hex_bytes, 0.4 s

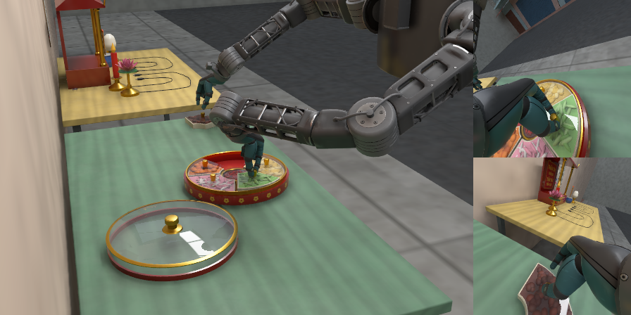R -150 567 1900, -31 94 -11, -46 -5 89, 20, tips 15 23 124, 16 71 125, 6 43 74, -10 40 66. L 29 578 1294, 0 100 -2, -46 -1 -89, 3, tips 15 -34 124, 16 -59 125, 7 -45 63, -10 -43 55. Base. Camera 648, -1 38 92, 100 3 0

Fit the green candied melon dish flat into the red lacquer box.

800800800800800800CB08008008008008008008008008008008008007FE7F6886800800800FFF800800800800800800800800800800800800800800800
